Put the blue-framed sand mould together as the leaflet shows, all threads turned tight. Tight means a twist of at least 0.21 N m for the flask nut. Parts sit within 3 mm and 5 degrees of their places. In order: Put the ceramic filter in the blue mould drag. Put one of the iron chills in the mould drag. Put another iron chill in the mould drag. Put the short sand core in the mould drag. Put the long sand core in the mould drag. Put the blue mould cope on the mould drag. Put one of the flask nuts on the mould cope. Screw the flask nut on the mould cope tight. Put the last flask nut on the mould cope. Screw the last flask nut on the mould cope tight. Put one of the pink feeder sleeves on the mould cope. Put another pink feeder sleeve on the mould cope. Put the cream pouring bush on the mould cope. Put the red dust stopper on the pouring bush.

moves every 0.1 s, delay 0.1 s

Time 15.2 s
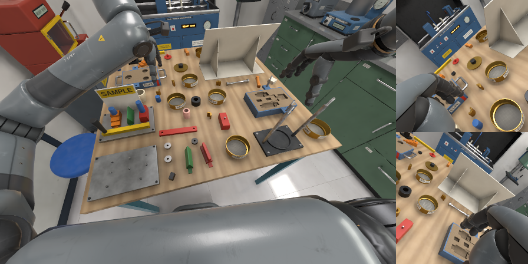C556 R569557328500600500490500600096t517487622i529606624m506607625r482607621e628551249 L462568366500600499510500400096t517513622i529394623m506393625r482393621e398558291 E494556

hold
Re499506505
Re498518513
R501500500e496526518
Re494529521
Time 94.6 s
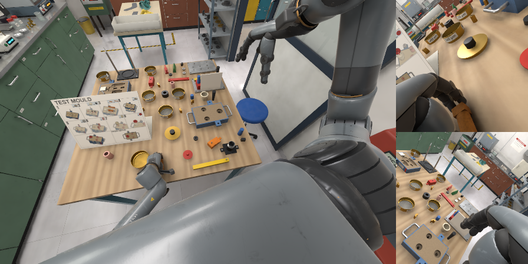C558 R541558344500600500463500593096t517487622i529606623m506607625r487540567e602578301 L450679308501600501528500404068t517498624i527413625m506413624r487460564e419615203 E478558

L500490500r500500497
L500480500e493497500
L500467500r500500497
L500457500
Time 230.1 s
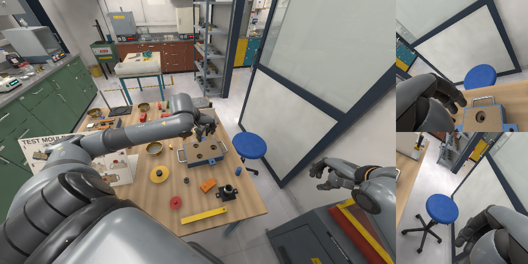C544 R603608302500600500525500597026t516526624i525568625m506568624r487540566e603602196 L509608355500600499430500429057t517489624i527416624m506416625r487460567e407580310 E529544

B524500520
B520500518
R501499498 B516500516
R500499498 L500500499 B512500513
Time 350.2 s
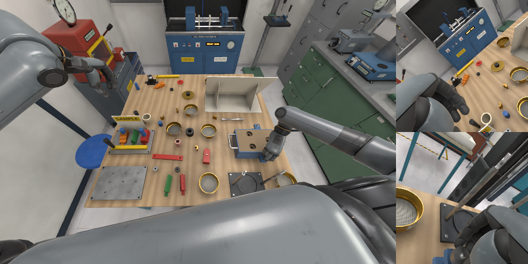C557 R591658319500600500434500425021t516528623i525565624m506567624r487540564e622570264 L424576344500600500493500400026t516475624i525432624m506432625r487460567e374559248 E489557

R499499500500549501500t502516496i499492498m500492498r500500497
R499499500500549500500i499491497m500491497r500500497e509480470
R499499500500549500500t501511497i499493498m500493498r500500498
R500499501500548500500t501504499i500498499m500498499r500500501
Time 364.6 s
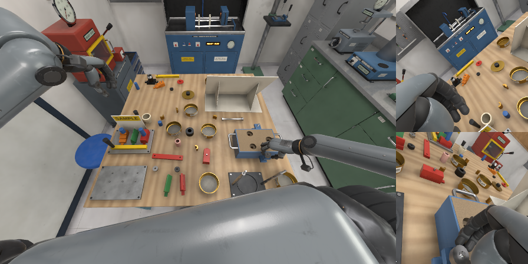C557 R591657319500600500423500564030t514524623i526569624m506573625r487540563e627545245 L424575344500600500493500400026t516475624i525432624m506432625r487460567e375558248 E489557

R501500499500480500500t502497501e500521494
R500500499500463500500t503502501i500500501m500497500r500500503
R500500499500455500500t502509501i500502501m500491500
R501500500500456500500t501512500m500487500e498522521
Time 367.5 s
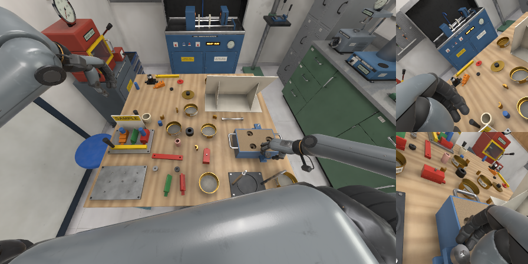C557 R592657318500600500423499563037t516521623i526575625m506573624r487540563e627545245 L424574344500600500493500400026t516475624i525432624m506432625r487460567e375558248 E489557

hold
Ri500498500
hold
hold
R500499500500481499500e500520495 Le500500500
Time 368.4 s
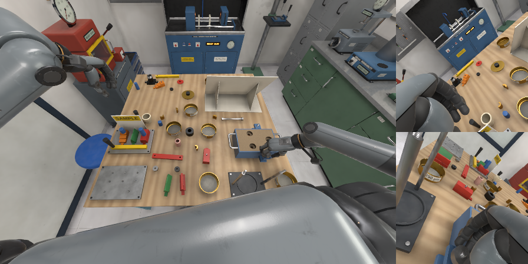C557 R591657319500600501400500508023t516527624i525567626m506567625r487540566e626559248 L424575344500600500493500400026t516475624i525432624m506432625r487460567e374558248 E489557

Rt501505498i500496498m500498498
R501500498500501500500t502520493i499490496m500494496r500500498
R501500498500505500500t503529488i499484494m500489494r500500497
R500499499499514500500t503525490i499486495m500490495 L501499499
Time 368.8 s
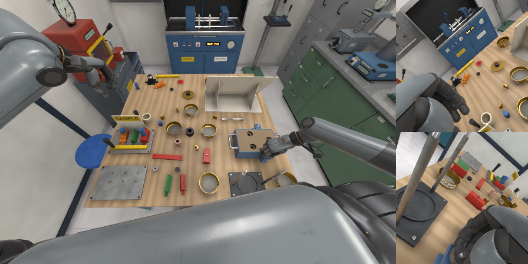C557 R592657319500600501400500503020t516529623i525566625m506566624r487541565e626560249 L424575344500600500493500400026t516475624i525432624m506432625r487460567e375558248 E489557

R499499499499523500500t504527489i499484495m500488495r500500497e502486490
R499499499500528500500t505526490r500500497
R499499500500530500500t507527490m500486495
R500499502500530500500t507530488i499485495m500484493r500500497
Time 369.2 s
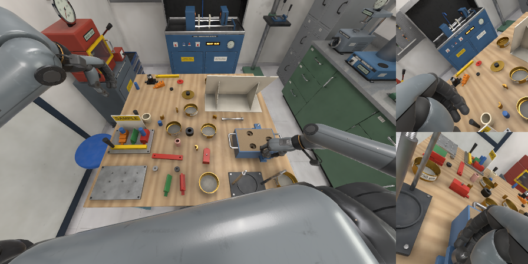C557 R591657318500600500409500541019t514530622i525563624m506567624r487541561e627553244 L424574344500600500493500400026t516475624i525432624m506432625r487460567e375558249 E489557

R502499503500528500500t507531486m500482492e500471504
R502499503501518500500t508531487r500501497
Rt510531487m500480492
hold
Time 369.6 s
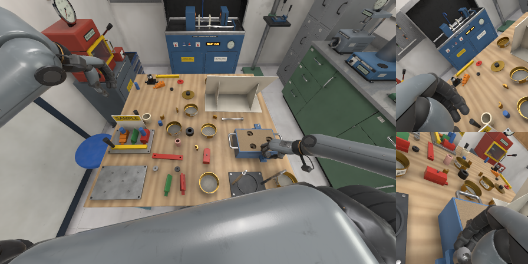C557 R591657318499600500422500562018t512530622i525561624m506569624r487541558e627545245 L424575344500600500493500400026t516475624i525432624m506432625r487460567e375558249 E489557

Rm500480491r500501499
Rt509524491i499491496m500485494
R503499504500502499500t503508498i500497499m500494498
Rt500499500i500501500m500501500r500499501
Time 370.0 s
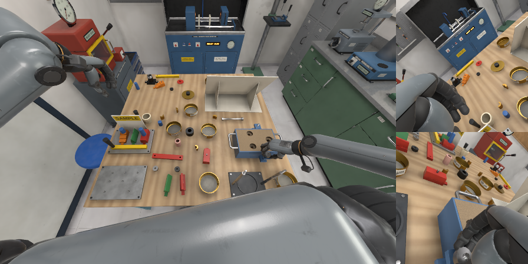C557 R591657318499600500422500563019t512530622i525562624m506569624r487542557e627545245 L424575344500600500493500400026t516475624i525432624m506432625r487460567e375558249 E489557

Rt500499500i500501500m500501500
Rt500499500i500501500m500502500
Rt500499500i500501500m500502500
Rt501494500i501506500m500505500r500500501
Rt503493500i501508500m500504500r500499504
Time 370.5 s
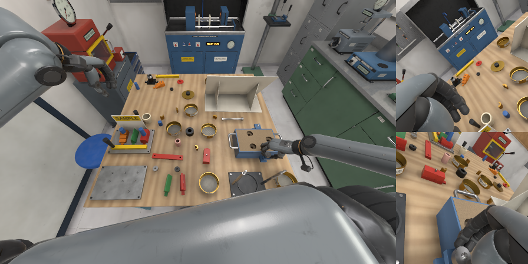C557 R591657318500600500423500564025t512527623i525566624m506572625r487541558e627544246 L424575344500600500493500400026t516475624i525432624m506432625r487460567e375558249 E489557

Rt504495501i501508500m500501500r500499506
Ri500504500m500498500r500499506
Ri500501500r500500504
Rt501500500i500499500r500500503
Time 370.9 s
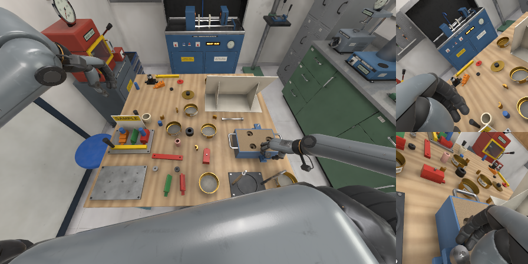C557 R591657318500600500423500564036t516521623i526574624m506574625r487540564e627544246 L424575344500600500493500400026t516475624i525432624m506432625r487460567e375558248 E489557

hold
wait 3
R500500500
R500500501
hold
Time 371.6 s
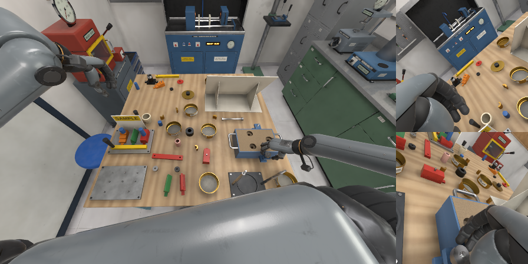C557 R591657319500600500423500564035t516521623i526573624m506573625r487540567e627544246 L424575344500600500493500400026t516475624i525432624m506432625r487460567e375558248 E489557

hold
hold
R501501499500481500500e500525489
R501500498501461500500t500502500i500498500m500497500
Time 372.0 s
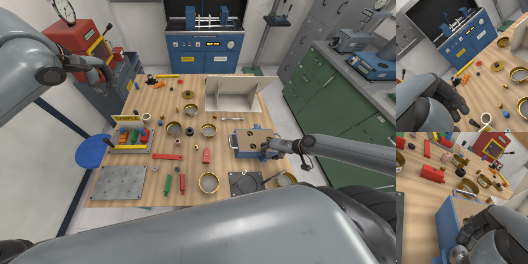C557 R592657319501600500421501561035t516521623i526573624m506573625r487540567e627544246 L424575344500600500493500400026t516475624i525432624m506432625r487460567e375558248 E489557

R500499499501453501500t500508500i499492500m500491500e498537510
R500500500500456500500t500511500i499489500m500488500
R500500501500473500500t500511500i499489500m500498500
Rt501501499i500500499m500498498
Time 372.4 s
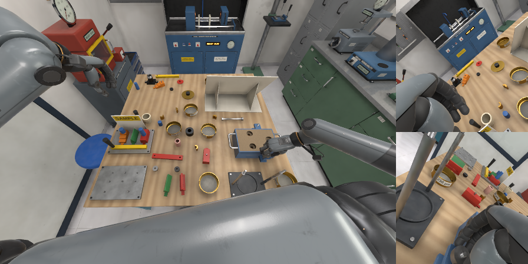C557 R591657318500600501400500501022t516527624i525566625m506566626r487540567e626559249 L424575344500600500493500400026t516475624i525432624m506432625r487460567e375558248 E489557

R501500498499501500500t502515495i500494497m500494496r500500498
R501500499499505500500t503528489i499487495m500486494r500500497
R500500499500514500500t504533486i499484494m500484493
R499499499500523500500r500500497e502485488
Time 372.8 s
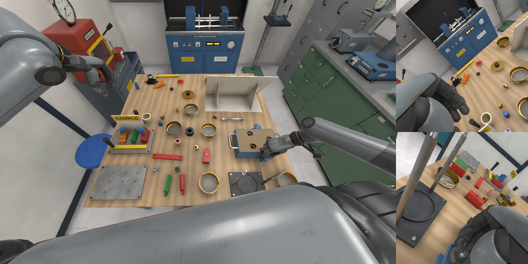C557 R591657318500600500400500510020t514529623i525566624m506566624r487540564e626559248 L424575344500600500493500400026t516475624i525432624m506432625r487460567e374558248 E489557

R499499499500528500500t507533486i499482494m500482493r500500497
R499499500500530500500m500481492r500500497
R500499501500530500500t511533486i499484495m500480492r500500497
R501500503500529500500e500472503
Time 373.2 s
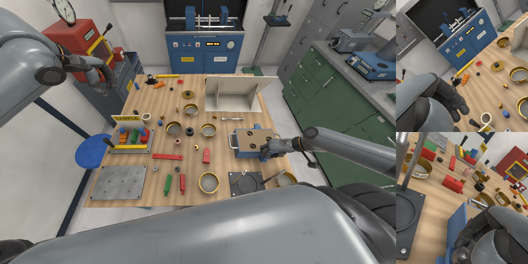C557 R591657318500600500413500550018t514530622i525562623m506568625r487540561e627551243 L424575344500600500493500400026t516475624i525432624m506432625r487460567e375558249 E489557

R502500503500519500500i499488496m500478491r500501497
hold
hold
Rt510533485i499490496r500501499
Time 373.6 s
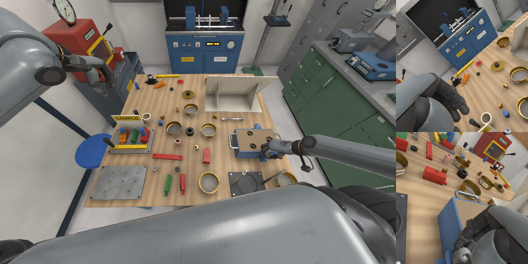C557 R591657318499600500422500563018t513530623i525561623m506568625r487541558e627545245 L424575344500600500493500400026t516475624i525432624m506432625r487460567e375558249 E489557

Rt508526490i499492497m500483493
Rt503509498i500497499m500494498
Rt500499500i500501500m500500501r500499501
Rt500499500i500501500m500501500
Rt500498500i500501500m500501500
Rt500498500i500501500m500502499
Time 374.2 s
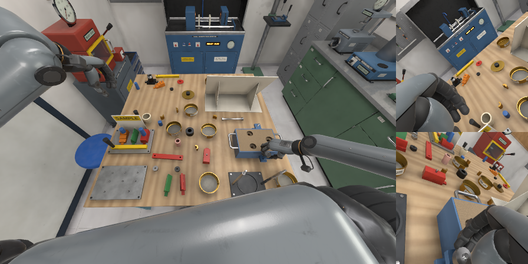C557 R591657318499600500423500563022t513528623i525563624m506570626r487541558e627545245 L424575344500600500493500400026t516475624i525432624m506432625r487460567e375558249 E489557

Rt501494500i500505500m500505499r500500501
Rt502493500i501508500m500505499r500500504
Rt503495501i501509501m500502500r500499506
Rm500499500r500499506
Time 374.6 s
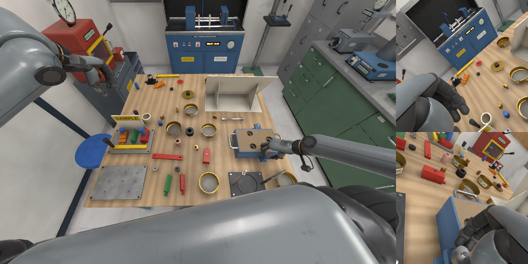C557 R591657318500600500423500564034t514522623i526570624m506575625r487541561e627545245 L424575344500600500493500400026t516475624i525432624m506432625r487460567e375558248 E489557

R500500500i500501500r500500504
Rr500500503
hold
Rt501501500r500500501
hold
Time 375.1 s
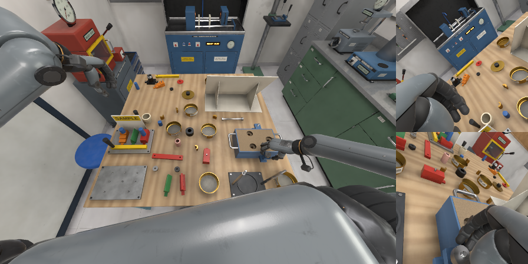C557 R591657318500600500423500564036t516520624i526573624m506573625r487540567e627545245 L424575344500600500493500400026t516475624i525432624m506432625r487460567e375558248 E489557

R500500500500497500500
R501500500500481499500e500520494
R501499500501463500500t500503500i500499501m500497500
R501499501501455501500t500509500i499493501m500491500e498533513
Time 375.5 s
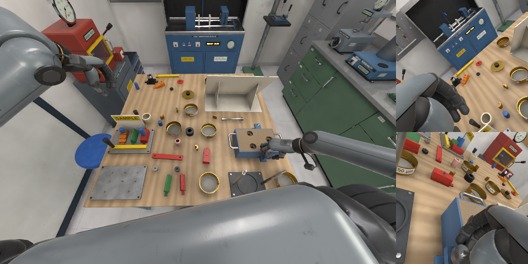C557 R592656319500600500408500540035t517521624i526573624m506573625r487540567e627553244 L424574344500600500493500400026t516475624i525432624m506432625r487460567e375558249 E489557

R500500501500456500500t500512500i499489500m500488500
R500499501500473500500t500506500i499493500m500495500
Rt501508497i500496498m500497497r500500499
R501500498499501500500t502522491i499490496m500493495r500500497
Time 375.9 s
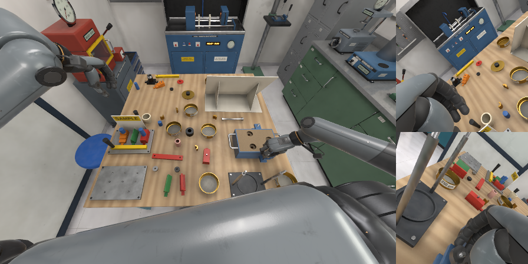C557 R592657318499600500400499500022t517528624i525567625m506566625r487540567e626560249 L424575344500600500493500400026t516475624i525432624m506432625r487460567e375558248 E489557

R501500498500505500500t504534485i499483494m500486493
R500499499500514500500i499483494r500500497
R499499499500523500500t505533486i498480494m500483494r500500497
R499498499500528500500r500500497e502482486
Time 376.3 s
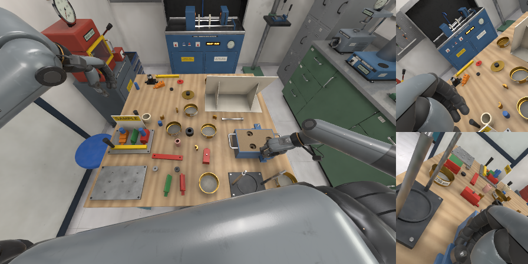C557 R591657318499600500402499520019t513531623i525566624m506566624r487540563e626558246 L424575344500600500493500400026t516475624i525432624m506432625r487460567e374558248 E489557

R499499500500529500500t509533486i499482494m500482493r500500497
R500499501499530500500
R500499501500529500500t514534485r500501497
R500499501500519500500
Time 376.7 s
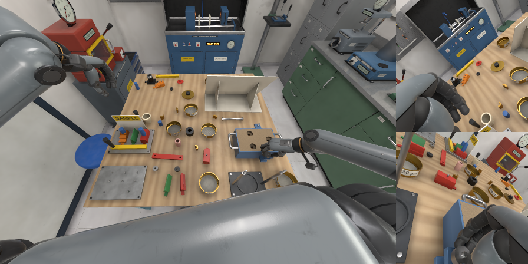C557 R591657318499600500419500559019t509530622i525564624m506567625r487540559e627548243 L424574344500600500493500400026t516475624i525432624m506432625r487460567e375558248 E489557

R501499501t516534485r500501498
hold
hold
Rt509519495i499492498m500490497
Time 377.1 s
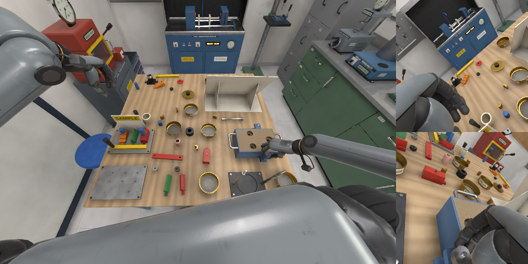C557 R591657318499600500422499563020t510529623i525564624m506567625r487541557e627547244 L424574344500600500493500400026t516475624i525432624m506432625r487460567e375558249 E489557

Rt499500500i500499500m500499500
Rt499499500i500501500m500501500
Ri500501500m500502500
Rt500499499i500502499m500502499
Rt500498500i500502500m500503500
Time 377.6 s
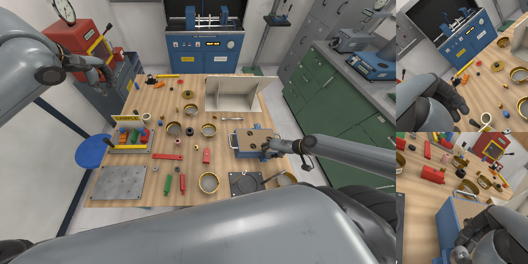C557 R591656319499600500423499563024t508527623i525567625m506569625r487541557e627546244 L424574344500600500493500400026t516475624i525432624m506432625r487460567e375558248 E489557

Rt504491500i501507500m500506500r500499504
Rt506493501i501508500m500504500r500499505
Rt506496501i501506500m500501500r500499506
Rt504500501i500500501r500500505
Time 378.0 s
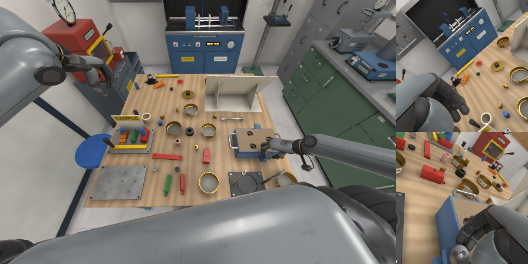C557 R591657319499600500423500564038t514520623i526575624m506574625r487540562e627546244 L424574344500600500493500400026t516475624i525432624m506432625r487460567e375558248 E489557

Ri500498500r500500504
Rt502500500
Rt501500500
hold
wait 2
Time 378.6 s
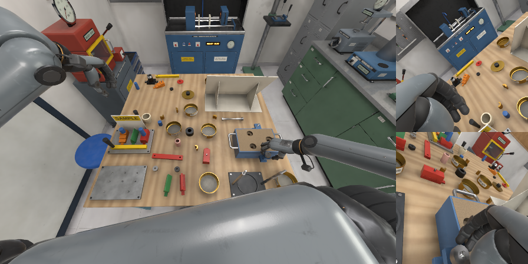C557 R591657319499600500423500564036t516521624i526573624m506573625r487540566e627546244 L424574344500600500493500400026t516475624i525432624m506432625r487460567e375558248 E489557

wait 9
R499490500
R497480500t500498500i500502500m500503500
R487477498500501499500t500495500i500505500m500505500e499485490
R474479497500503499500e499487493
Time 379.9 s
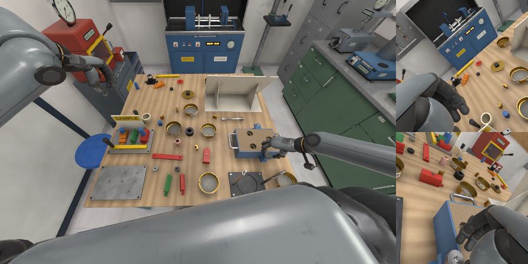C557 R589650318500600500423500564040t516519624i526575624m506575625r487540566e626542241 L424574344500600500493500400026t516475624i525432624m506432625r487460567e374558248 E489557

R464487497500503500500e500494498
R460496497500503501500e501513495
R457500497500504501500e500536484 Le500501500
R453500497500505500500
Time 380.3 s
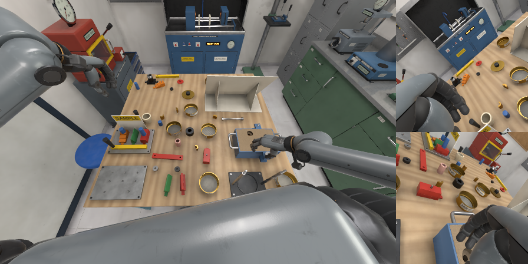C557 R572647317500600499427500568045t516516624i526578624m506578625r487540566e627548238 L424575344500600500493500400026t516475624i525432624m506432625r487460567e375558248 E489557

R450499497501505500500
R447499497501505500500
R447499497500505500500
R447500498500505500500
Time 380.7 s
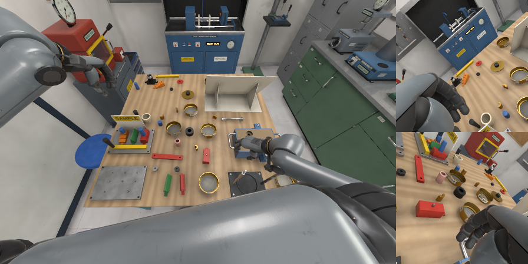C557 R549647316500600499432500573045t516516624i526578624m506578625r487540566e621574233 L424574344500600500493500400026t516475624i525432624m506432625r487460567e375558249 E489557

R447500498501505500500
R448500497501505501500
R448500496500505501500
R448500496500505500500
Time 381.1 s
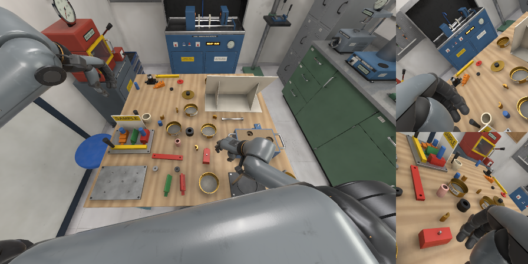C557 R526647314500600500438500579045t516516624i526578624m506578625r487540566e608597235 L424574344500600500493500400026t516475624i525432624m506432625r487460567e375558248 E489557

R447500496500505500500
R447500497500505500500
R447500497500505500500
R447500496500505500500
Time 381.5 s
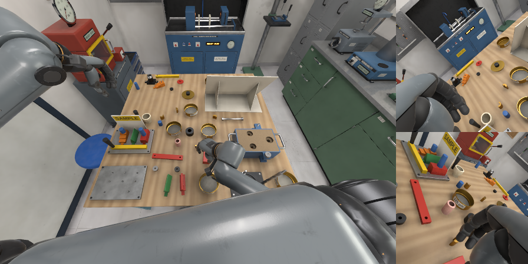C557 R503646313500600500444500583045t516516624i526578624m506578625r487540566e589613242 L424575344500600500493500400026t516475624i525432624m506432625r487460567e375558248 E489557

R448500496500505501500
R447501497499505501500
R447501497499504500500
R447500496500504500500e460508526
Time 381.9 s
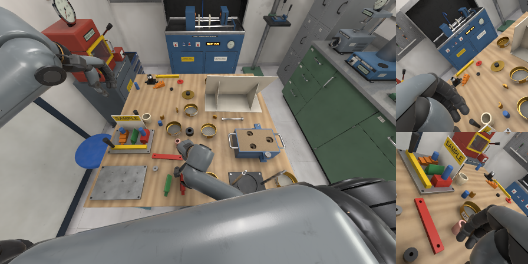C557 R479647312500600500451500587045t516516624i526578624m506578625r487540566e567621248 L424574344500600500493500400026t516475624i525432624m506432625r487460567e375558249 E489557

R447500496500505501500e468502540
R448500497500505501500e468497545
R448503497500505500500e461496533
R449508496499505500500e455495516
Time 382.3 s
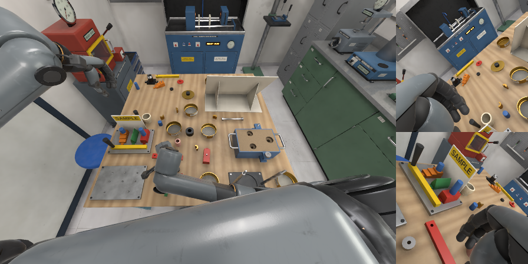C557 R459647310500600501457500590045t516516624i526578624m506578625r487540566e556621261 L424575344500600500493500400026t516475624i525432624m506432625r487460567e375558248 E489557

R455517496499504501500e462495507
R469530497500502501500e480494512
R485537499e494496512
R496533500500501501500e500499505
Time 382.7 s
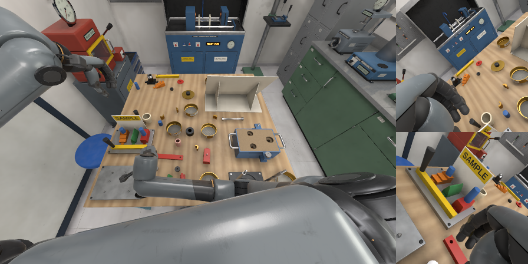C557 R442658309501600500461500592045t516516624i526578624m506578625r487540566e541618269 L424575344500600500493500400026t516475624i525432624m506432625r487460567e375558249 E489557

R501523500
R502511500
hold
hold
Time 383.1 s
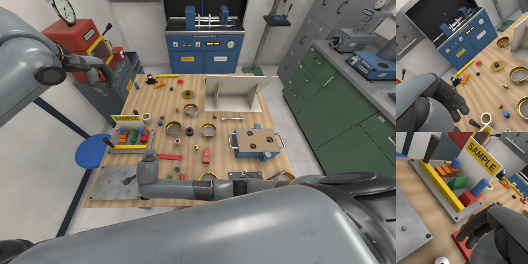C557 R442664309500600500462500592045t516516624i526578624m506578625r487540566e541618269 L424574344500600500493500400026t516475624i525432624m506432625r487460567e375558249 E489557

hold
R500509501
R499518501
R498523500
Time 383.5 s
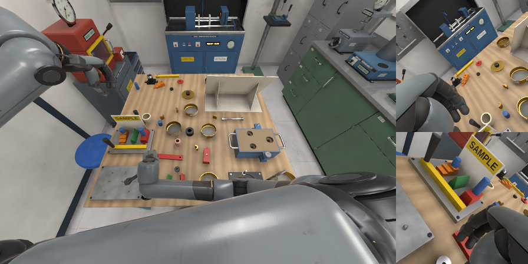C557 R442668309500600500462500592045t516516624i526578624m506578625r487540566e540618269 L424574344500600500493500400026t516475624i525432624m506432625r487460567e375558248 E489557

R497525499e498497507
R498523499e499496513
R500519500e499497509
R501511500
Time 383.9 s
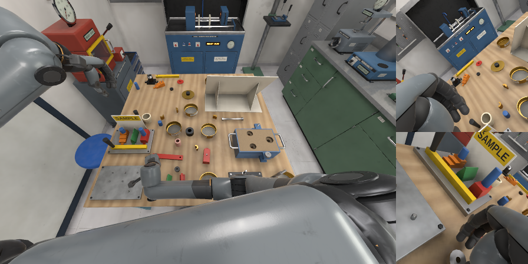C557 R441678309500600500462500592045t516516624i526578624m506578625r487540566e540617272 L424575344500600500493500400026t516475624i525432624m506432625r487460567e375558248 E489557

hold
hold
hold
E499499
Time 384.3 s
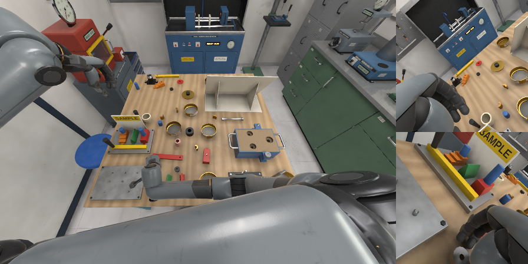C557 R441679309500600500462500592045t516516624i526578624m506578625r487540566e539617272 L424575344500600500493500400026t516475624i525432624m506432625r487460567e375558249 E489557

E485496
E466492
E453490
E460491
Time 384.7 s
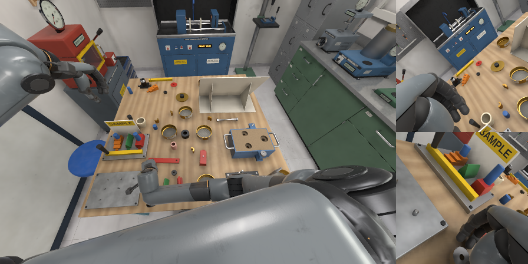C555 R433679302500600500452500588045t516516624i526578624m506578625r487540566e535618275 L412575335500600500504500400026t516475624i525432624m506432625r487460567e374559234 E482555

hold
hold
hold
hold
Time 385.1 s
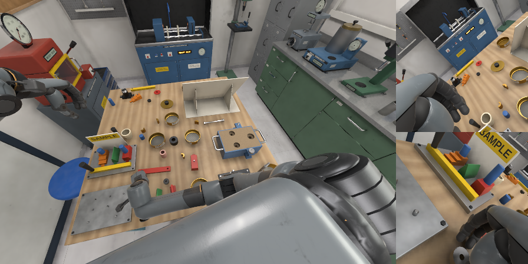C554 R428680296500600500445500583045t516516624i526578624m506578625r487540566e531618278 L404575327500600500513500401026t516475624i525432624m506432625r487460567e374559223 E478554

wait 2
Rt500503500m500499500
Rt500507500i500496500m500495500
hold
Rt500505500i500495500m500495500
Rt500505500i500496500m500495500
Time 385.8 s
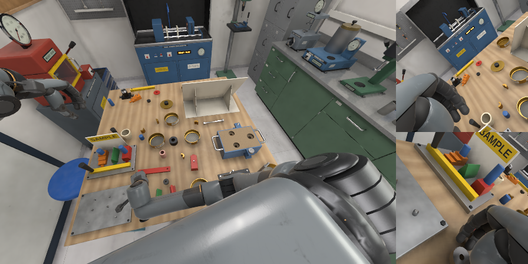C554 R428680296500600500445500583035t516522624i526575624m506573625r487540566e531618278 L404575327500600500513500401026t516475624i525432624m506432625r487460567e374559223 E478554

Ri500496500m500495500
Rt500505500i500496500m500495500
Rt500505500i500496500m500495500
Rt500505500i500496500m500495500
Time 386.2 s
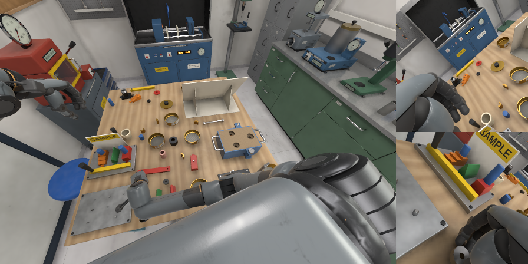C554 R428680296500600500445500583026t516526624i526570624m506568625r487540566e531618278 L404575327500600500513500401026t516475624i525432624m506432625r487460567e374559223 E478554

Rt500500499i500496500m500500499
Ri500496500m500500499
Ri500496500
Rt501506499i500500499m500497500
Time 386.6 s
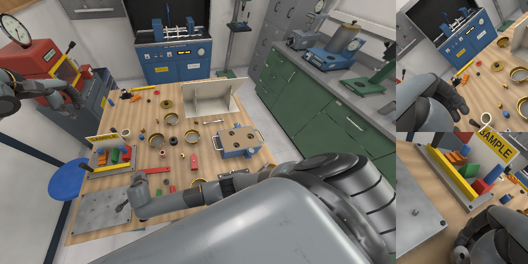C554 R428680296500600500445500583024t516525623i525565625m506567624r487540566e531618278 L404575327500600500513500401026t516475624i525432624m506432625r487460567e374559223 E478554

Rt501512498i500499499m500495499r500500498
Rt501510498m500497499r500500497
R500494500t501508499m500496499
R500484501t501508498i500497499m500495498r500500497
